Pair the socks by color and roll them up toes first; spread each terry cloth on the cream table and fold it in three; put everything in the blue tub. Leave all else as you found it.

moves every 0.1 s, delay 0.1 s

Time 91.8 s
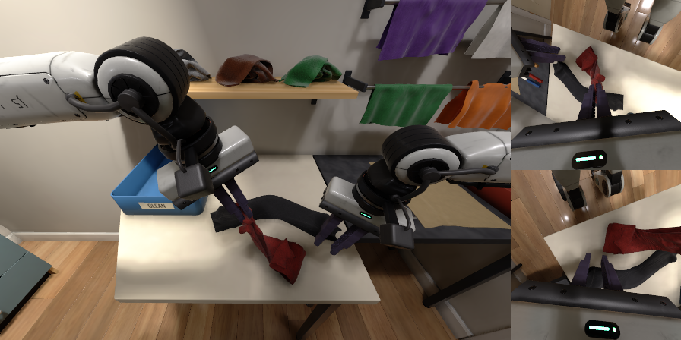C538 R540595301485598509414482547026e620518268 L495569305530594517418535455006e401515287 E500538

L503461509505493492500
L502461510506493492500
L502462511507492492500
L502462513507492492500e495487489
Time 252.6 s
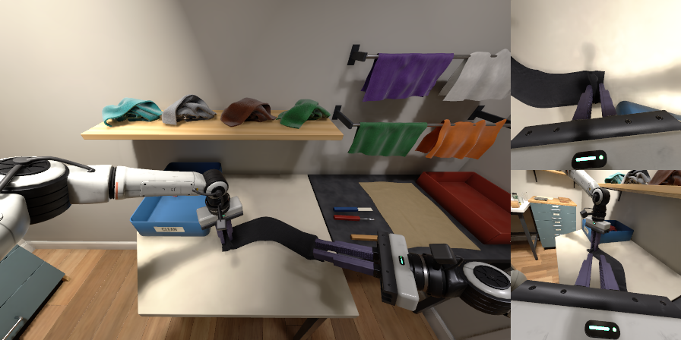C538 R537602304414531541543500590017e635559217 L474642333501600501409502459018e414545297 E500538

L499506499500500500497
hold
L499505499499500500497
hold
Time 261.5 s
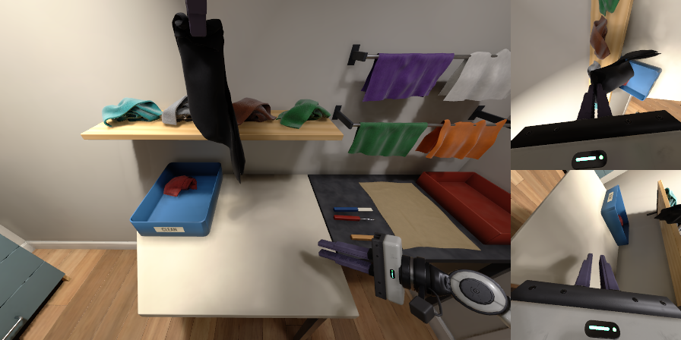C538 R546617312430546554486417554017e632566215 L476496341475564572520576439007e427477269 E500538

R513510514528489474500e497507499
R512509514528488472500e497508499 L500500500
R512506515528487471500e497508499
R512505515529487470500e496509499
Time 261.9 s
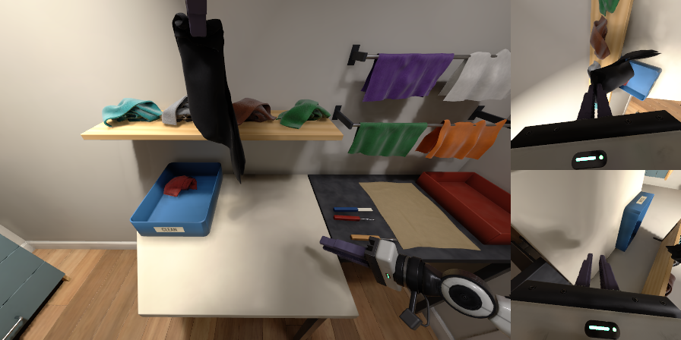C538 R552621319439548562445417510017e631569215 L476496341475564572520576439007e426477269 E500538

R512504515530486468500e495510498
R511502516530486466500
R510501516530486465500
R508499516530485463500
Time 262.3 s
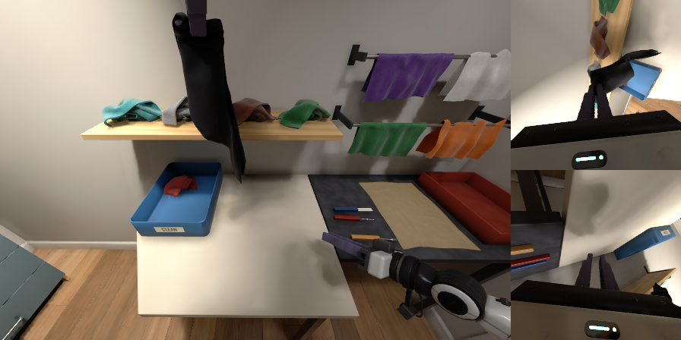C538 R556623326448546572415460465017e629574214 L476496341475564572520577439007e427477269 E500538

R506496516530485462500
R505494516530485461500
R503493515530485460500
R502492513530485458500
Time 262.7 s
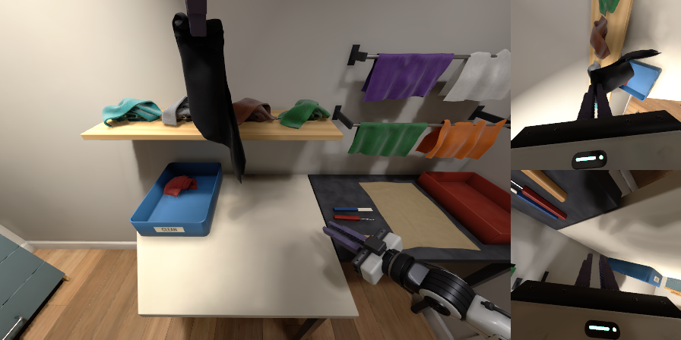C538 R559621333455539581425533443017e627578215 L476496341475564572520577439007e427477269 E500538

R500491512530485457500
R498490512530485456500
R495490511530486456500
R494490509529487455500
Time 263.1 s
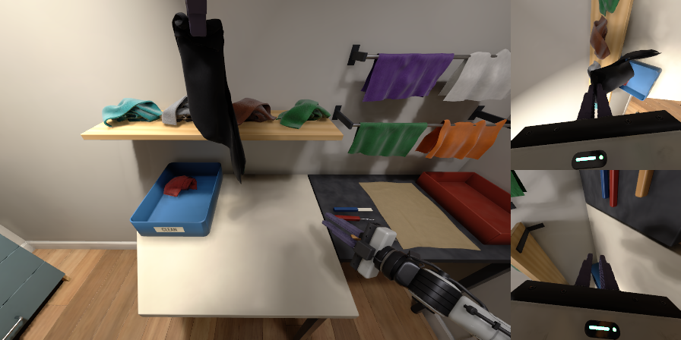C538 R558617338459529587480590461017e624582216 L476496341475564572520577439007e427477269 E500538

R492490508529488454500
R491490507529488454500
R490490506529489454500
R489491506529490454500
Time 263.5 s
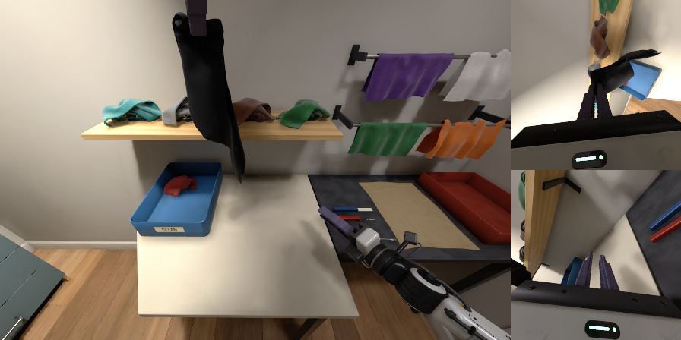C538 R555613342459518589550586505017e621587218 L476496341475564572520576439007e427477269 E500538

R487492505528490454500
R486492503528491454500
R485492502528492455500
R484493502528493455500
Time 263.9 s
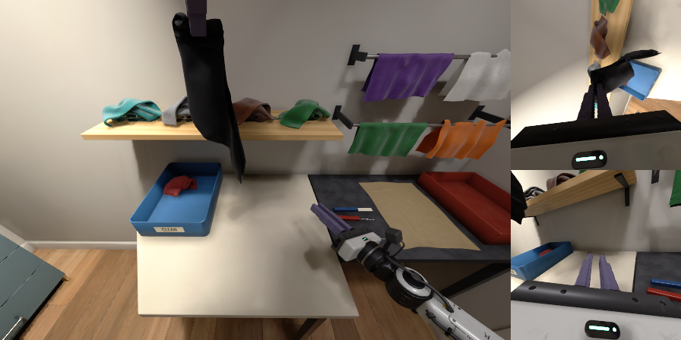C538 R549609343456509589588523541017e618591220 L476496341475564572520576439007e427477269 E500538

R483494501528493456500e491509504
R482496501527493457500e491510503
R483497500527494458500e492508505
R483497500527495459500
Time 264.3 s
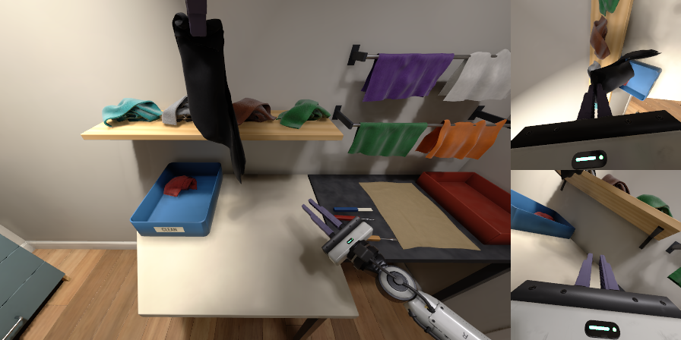C538 R541607344451503587573447543017e614594222 L476496341475564572520577439007e427477269 E500538

R483497500526495460500
R483498500525496461500
R484499499525496462500
R484500499525496464500
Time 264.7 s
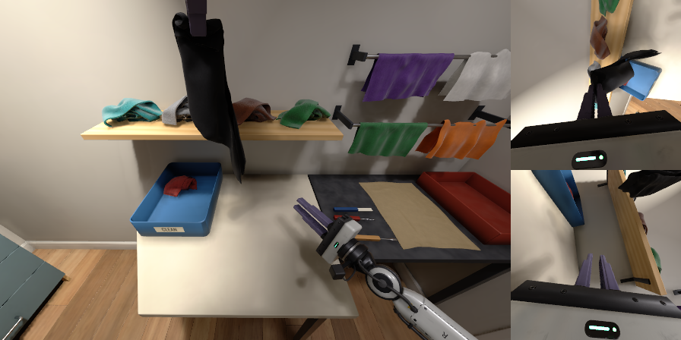C538 R534606344446500584523404515017e610598223 L476496341475564572520577439007e427477269 E500538

R485500500524497466500
R486501500523497467500
R487501499522497469500
R488501500521498471500
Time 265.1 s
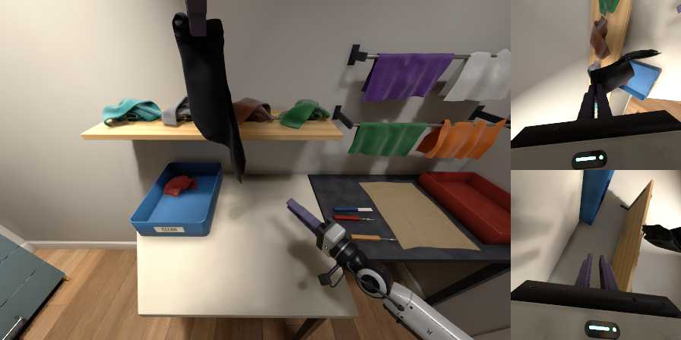C538 R527606344442499581471407479017e609599227 L476496341475564572520577439007e427477269 E500538

R488502500520498472500
R489501500519498474500
R490501500518499476500
R491501501517499478500
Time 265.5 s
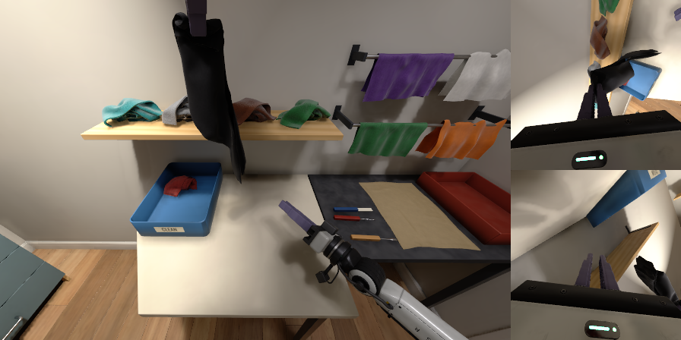C538 R522607344440499580438437453017e607601229 L476496341475564572520577439007e427477269 E500538

R492501501515499480500
R493501501514499482500
R493501500513499483500
R494500500511499485500
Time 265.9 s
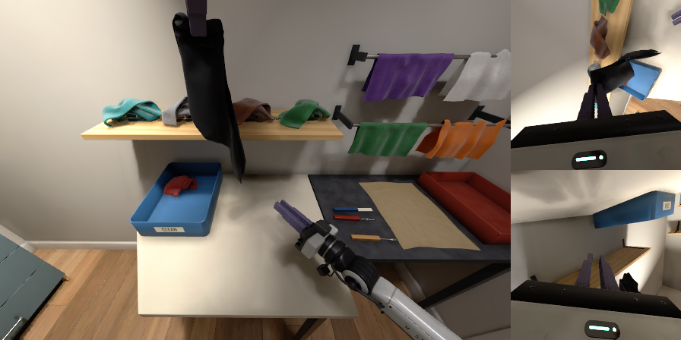C538 R519607344438500579425471441017e604602230 L476496341475564572520577439007e427477269 E500538

R495500501509499488500
R496501501508499490500
R497501500507500492500
R498501500505500494500
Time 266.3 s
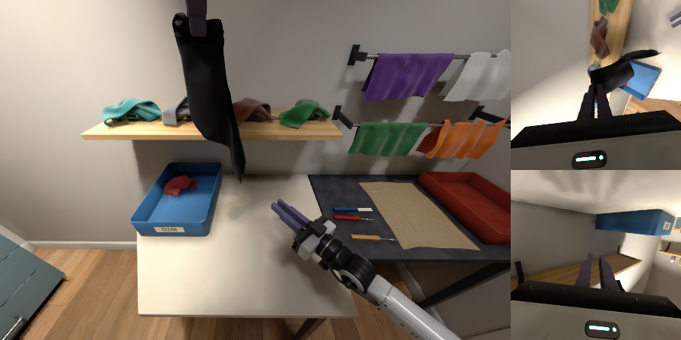C538 R516607345437500578422494437017e604603232 L476496341475564572520577439007e427477269 E500538

R498500500503500495500
hold
hold
R500500500500500500500
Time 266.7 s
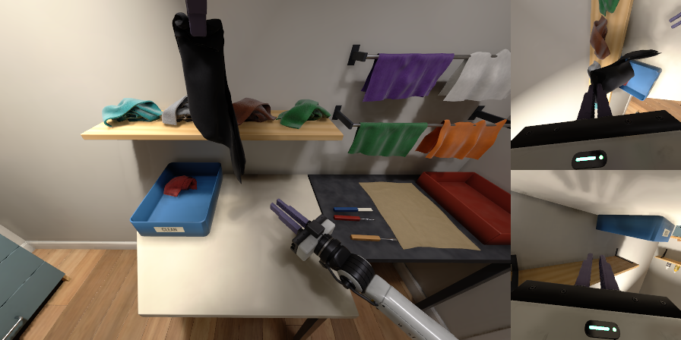C538 R516607345438500578422501438017e603603232 L476496341475564572520577439007e427477269 E500538

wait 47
R500500500500500500540 L504501500
R500500500500500500540 L509502499
R500500500500500500540 L515503498
R500500500500500500540 L519504498
R500500500500500500540 L519505498
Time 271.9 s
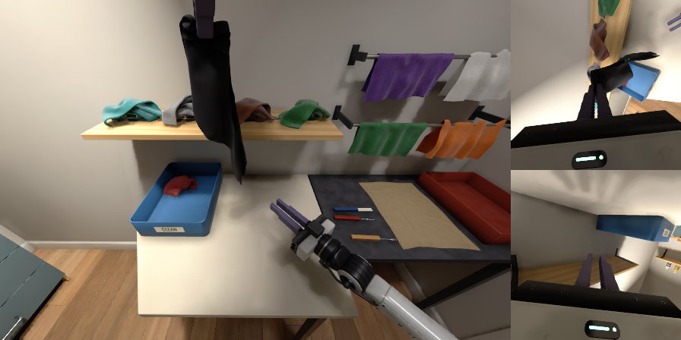C538 R516607345438500578422501438020e603603232 L480497341475564572521576439007e430477269 E500538

R500500500500500500540 L519506498
R500500500500500500538 L518507497
L518507497
L517507497
